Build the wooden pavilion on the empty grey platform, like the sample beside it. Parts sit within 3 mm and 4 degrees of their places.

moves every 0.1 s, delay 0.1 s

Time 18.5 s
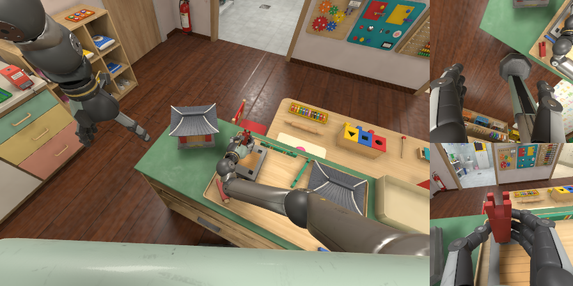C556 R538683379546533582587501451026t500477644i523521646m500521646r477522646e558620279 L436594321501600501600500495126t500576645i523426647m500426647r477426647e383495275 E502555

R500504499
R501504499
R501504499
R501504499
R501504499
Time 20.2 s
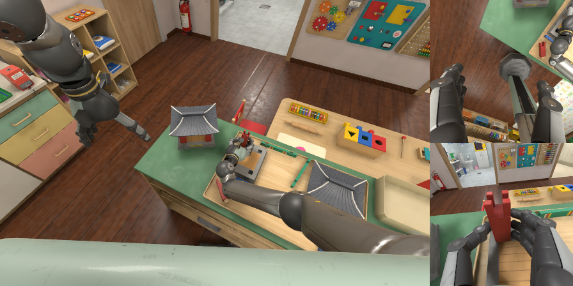C556 R538687378546534582587501451031t500475644i523523646m500523647r477524647e554621278 L436594321501600501600500495126t500576645i523426647m500426647r477426647e383495275 E502555

R498495493t500492500i500507500m500507500r500507500
R494488486t500492500i500507500e506499502
R494482479499501500500t500495500e513498503
R510483471495502503500
R529489465490504506500m500501500
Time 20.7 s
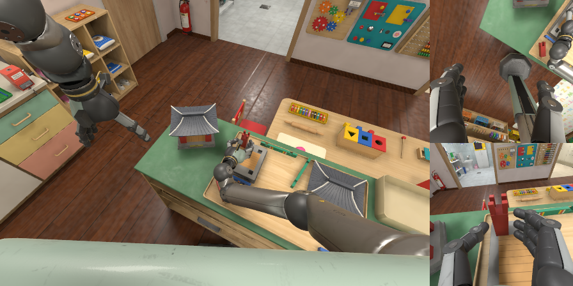C556 R536682371546535581587500451045t500468644i523530647m500530647r477530647e558621278 L436594321501600501600499495126t500576645i523426647m500426647r477426647e383495275 E502555

R541493461487505508500e557496493
R545496459486505508500e558493490
R546498458486505509500e557491484
R545500457486505509500e556490475
R545500457485505509500
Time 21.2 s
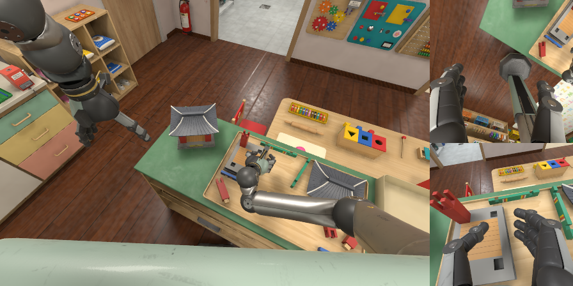C556 R557680349544561566583501444045t500468644i523531647m500531647r477531647e587618273 L436594321500600501600500495126t500576645i523426647m500426647r477426647e382495275 E502555

R545500458485505510500
R539499464488505509500
R531499471492504507500
R526499475493503506500
R526499476492503506500
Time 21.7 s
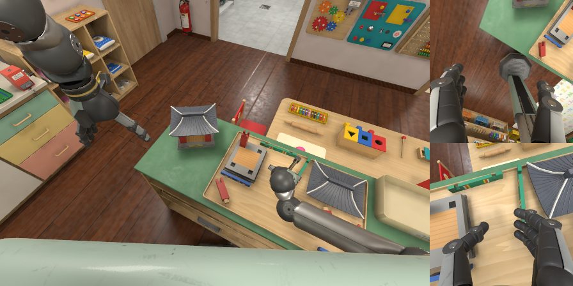C556 R576681330537580547578501437045t500468644i523531647m500531647r477531647e608617244 L436594321500600501600500495126t500576645i523426647m500426647r477426647e382495276 E502555

R527500476492503506500
R528501476493503506500
R530500475493503506500
R533500473492504506500
R536501470491504507500
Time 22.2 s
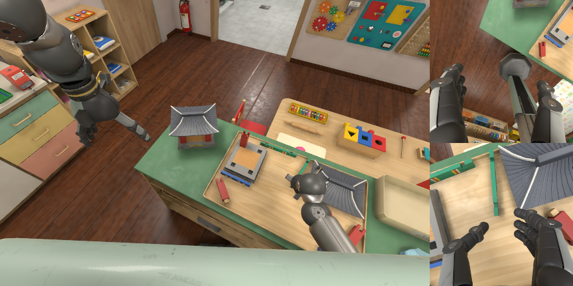C556 R590681316528591532575501433045t500468644i523531647m500531647r477531647e590626211 L436594322500600501600500495126t500576645i523426647m500426647r477426647e382495276 E502555

R539501467491505508500
R542502462489505509500
R544503459488505511500
R545504458488505512500
R544504459488505512500
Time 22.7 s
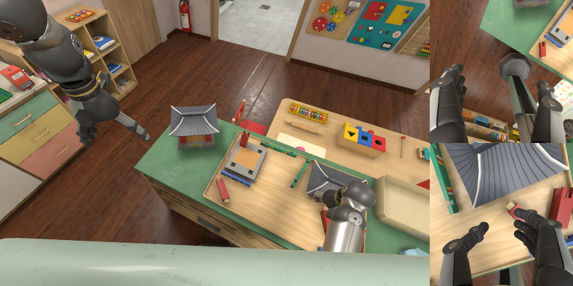C556 R610683296511599512569501428045t500468644i523531647m500531647r477531647e551633215 L436594322501600501600500495126t500576645i523426647m500426647r477426647e383495276 E502555

R545504461488505511500
R544503463489505511500
R539503467491504510500
R530503474493503508500
R521504482494503505500
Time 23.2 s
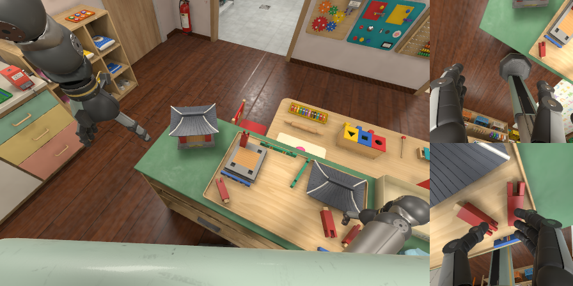C556 R630686275490599494563501422045t500468644i523531647m500531647r477531647e558635230 L436594322500600501600500495126t500576645i523426647m500426647r477426647e382495276 E502555

R512503489496502503500
R505501495
hold
hold
R501500498t500502500i500498500m500498500r500498500
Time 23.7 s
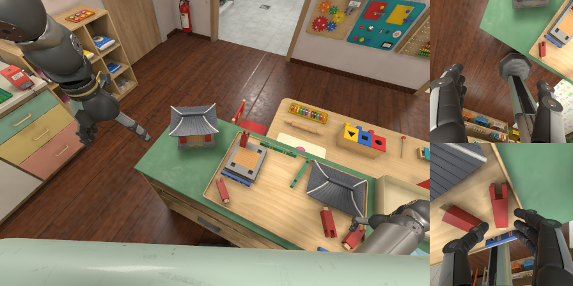C556 R635687271486598489561500421045t500468644i523531647m500531647r477531647e565634232 L436594322500600501600500495126t500576645i523426647m500426647r477426647e382495276 E502555

R502502496t500504500m500497500r500497500
R502503496t500501500i500499500m500499500r500498500
R501503497t500503500i500498500m500498500r500498500
R500502499t500500501i500499500m500499500r500499500
R500502499m500499500
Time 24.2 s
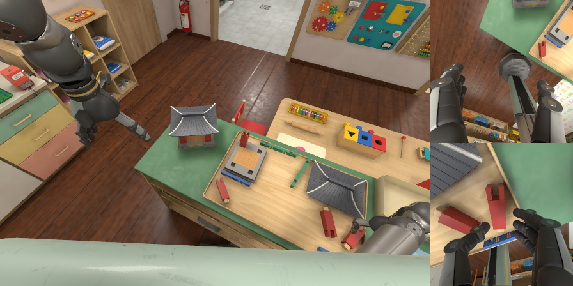C556 R636688270486598489561500421041t500470645i523529647m500528647r477528647e565634232 L436594322500600501600500495126t500576645i523426647m500426647r477426647e382495276 E502555

R500502500t500499500m500501500
R500502499m500501500
R500502499
R500504499
R500511500
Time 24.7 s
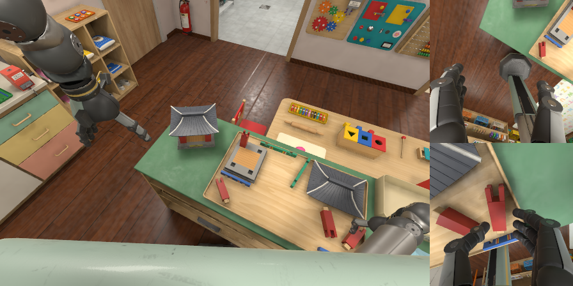C556 R636690270486598489561500421042t500470645i523529647m500529647r477528647e565634232 L436594322500600501600500495126t500576645i523426647m500426647r477426647e382495276 E502555

R499517500
R500515499
R500510499
R500505499
hold
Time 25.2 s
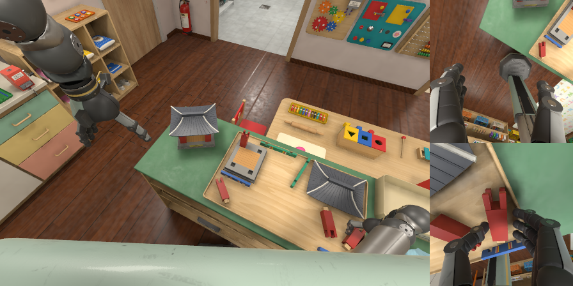C556 R636696270486598489561500421042t500469645i523528646m500529647r477528647e565634232 L436594322500600501600500495126t500576645i523426647m500426647r477426647e382495276 E502555

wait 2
Ri500501500
Rt500501500i500499500m500498500r500498500
Rt500505500i500496500m500495500r500495500
Rr500495500
Ri500496500m500495500r500495500
Rt500505500i500496500m500495500r500495500
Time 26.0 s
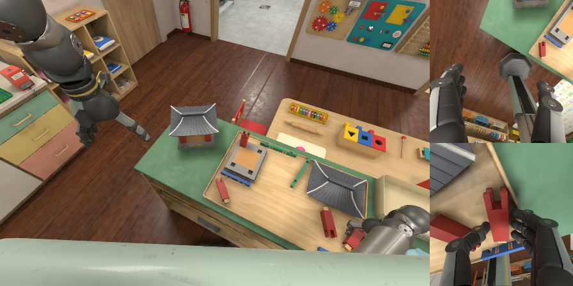C556 R635697270486598489561500421035t500473645i523524646m500525647r477524647e565634232 L436594322500600501600500495126t500576645i523426647m500426647r477426647e382495276 E502555

Rt500505500i500496500m500495500
Rt500501500i500501500m500499500r500499500
Rt500510497i500497499m500496498r500495498
Rt500520492i500492497m500491496r500490496
Rt500525489i500488496m500487495r500486495
R500498499m500488496
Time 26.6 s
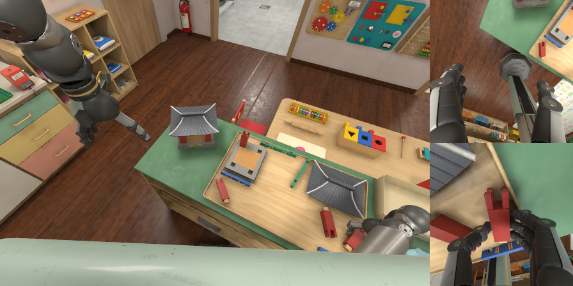C556 R635697270486598489561500421028t500476645i523521646m500521646r477521646e565634232 L436594322500600501600500495126t500576645i523426647m500426647r477426647e382495276 E502555

R500493499t500525489i500488496m500486496r500485495
R500486500501500499500i500487496
R495477505502499497500
R488471513504499495500
R477473524508497491500
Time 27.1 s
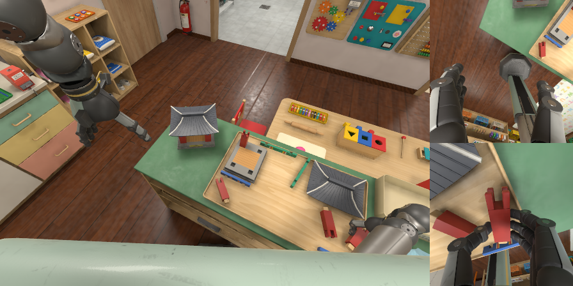C556 R635691271488599491562500421026t500477644i523521646m500521646r477521646e563634231 L436594322500600501600500495126t500576645i523426647m500426647r477426647e382495276 E502555

R469478533511496487500e466500487
R464484538512495486500
R465488540513495486500
R465491540514495486500
R465492541515495486500
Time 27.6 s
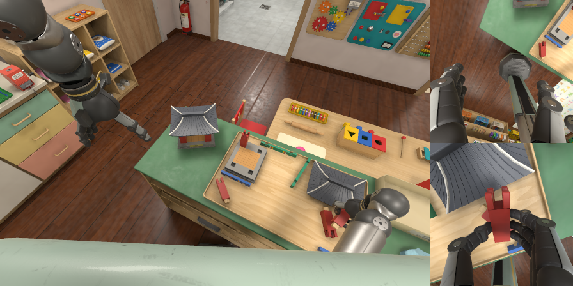C556 R620680289511599509568499426026t500477644i523521646m500521646r477521646e550634221 L436594322500600501600500495126t500576645i523426647m500426647r477426647e383495276 E502555

R467495539515495487500
R468497537515495488500e566487467
R468499536514495489500e573487490
R468500535514495489500e557492514
R468500536514495489500e527501528
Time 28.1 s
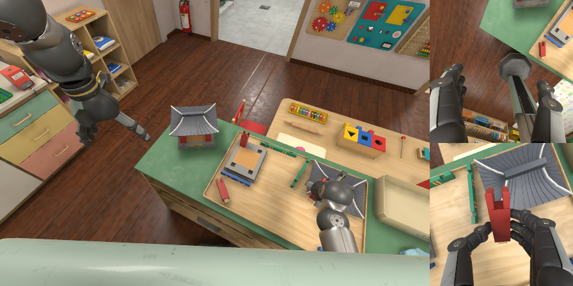C556 R602678312532588535574500433026t500477644i523521646m500521646r477521646e576628203 L436594322500600501600500495126t500576645i523426647m500426647r477426647e382495276 E502555

R465500537515495488500e502508533
R463500539516495487500e487511532
R463500540517495487500e478511530
R463501542517494487500e474510530
R463502542518494488500e474509531
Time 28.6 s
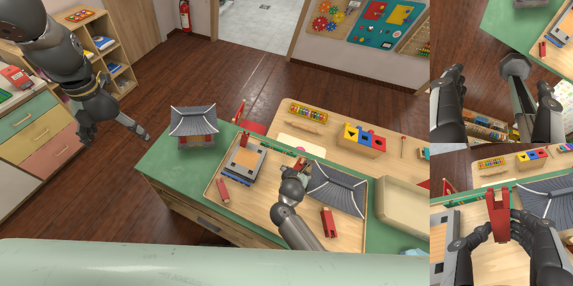C556 R584678334546565561580500440026t500477644i523521646m500521646r477521646e578631218 L436594322500600501600500495126t500576645i523426647m500426647r477426647e383495276 E502555

R463503543518494489500e473507533
R464504542518495490500e471504536
R466504539517495490500
R472504532514495492500
R480504523510496495500
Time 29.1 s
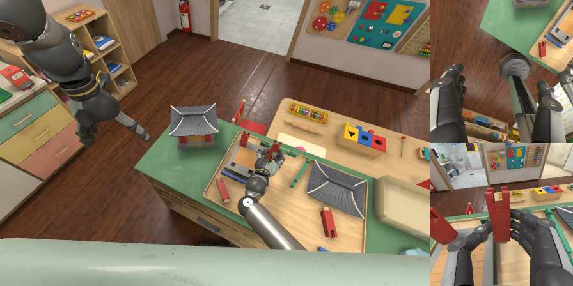C556 R565680358549531581586500448026t500477644i523521646m500521646r477521646e562634237 L436594322500600501600500495126t500576645i523426647m500426647r477426647e383495276 E502555

R487503514507497497500
R493502508504498498500
R497502504502499499500
R499502501
R500501500501500500500
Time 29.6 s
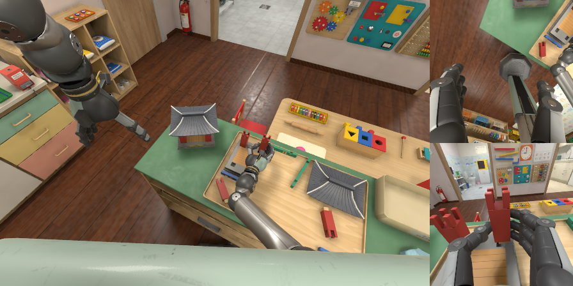C556 R558681366547518586588500452026t500477644i523521646m500521646r477521646e555633246 L436594321500600501600500495126t500576645i523426647m500426647r477426647e383495275 E502555

hold
hold
hold
R501500500
R500502501500501500500
R498503502501502499500
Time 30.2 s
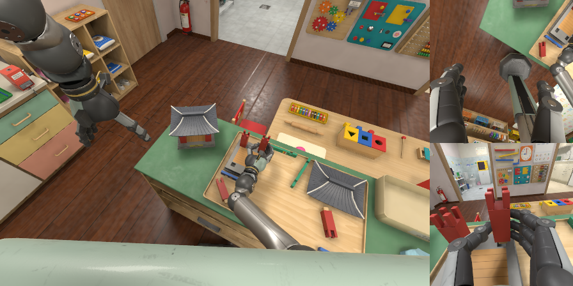C556 R558682366547517587588500452026t500477644i523521646m500521646r477521646e554633247 L436594321501600501600500495126t500576645i523426647m500426647r477426647e383495275 E502555

R498504501501502499500
R499504500
R500504499
R501504499
R501504499
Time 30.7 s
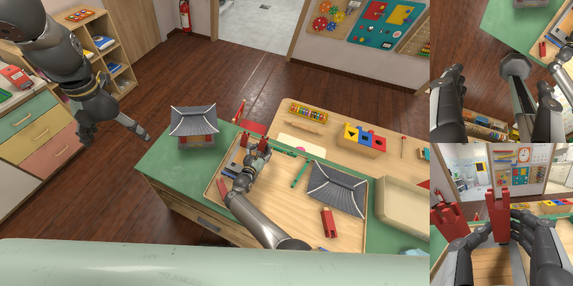C556 R557684367549516586587499450026t500477644i523521646m500521646r477521646e549632250 L436594321501600501600499495126t500576645i523426647m500426647r477426647e383495275 E502555

R501505499
R500505499
R500504499
R501504499
R501505499
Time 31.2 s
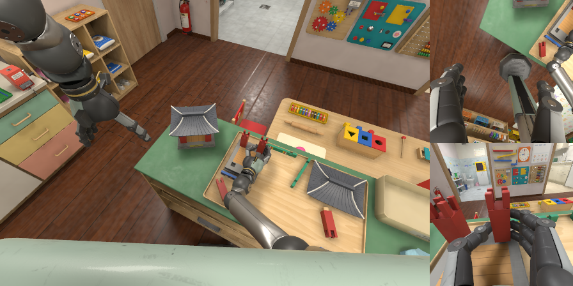C556 R557687367549516586587499450026t500477644i523521646m500521646r477521646e547631252 L436594321500600501600500495126t500576645i523426647m500426647r477426647e383495275 E502555

R501504499
R500502499
R500501499
hold
hold
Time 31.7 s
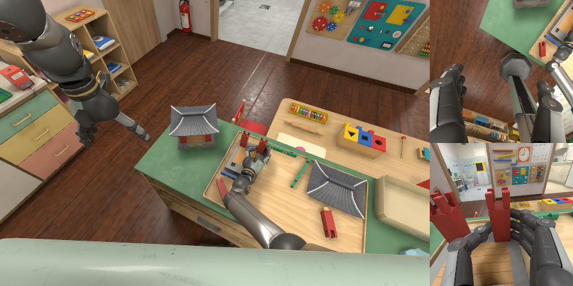C556 R557689367549515586587499450026t500477644i523521646m500521646r477521646e546631254 L436594321501600501600500495126t500576645i523426647m500426647r477426647e383495276 E502555

Rt500515495i500492498m500491497r500490497
R501500499t500503500i500499500m500498500r500498500
Rt500499500i500501500m500501500r500501500
R501499499
Rt500499500i500501500m500501500r500501500
R500498499
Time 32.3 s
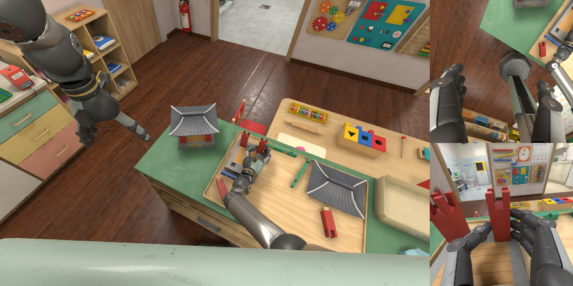C556 R557689367549516586587499450030t500475644i523523646m500523647r477523647e546631253 L436594322501600501600500495126t500576645i523426647m500426647r477426647e383495276 E502555

R499496496t500496500i500504500m500504500r500504500
R497494492t500492500i500507500m500509500r500509500
R495490487t500491500i500507500m500508500
R493484484t500495500m500505500r500505500e508504485
R495475487e512505485
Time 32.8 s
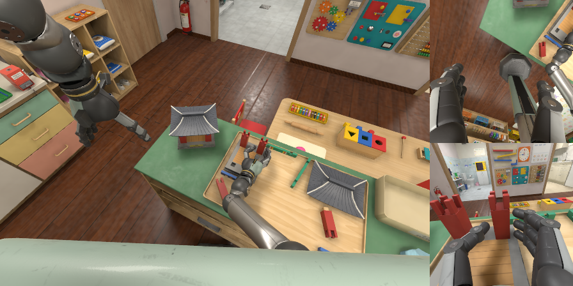C556 R555686363549516586587499450044t500468644i523529646m500530647r477531647e548632249 L436594321501600501600500495126t500576645i523426647m500426647r477426647e383495275 E502555

R498468493501501500500e514504486
R500467496e513503490
R501471498
R501479499
R501486499
